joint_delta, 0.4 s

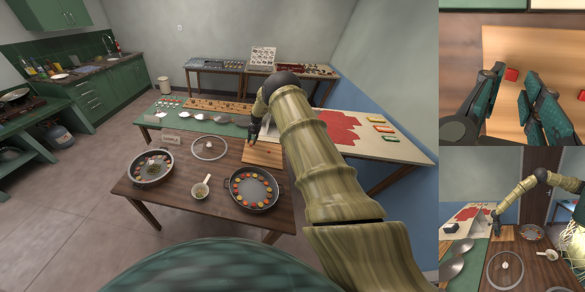R joints 106 -1 -10 61 14 -47 20, 943 -286 72, -1 0 -100, -52 -86 1, 30. Torso joints 750. Camera 133 -4 803, 72 -3 -69, -4 -100 0

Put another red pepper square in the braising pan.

R471502503482499512498500
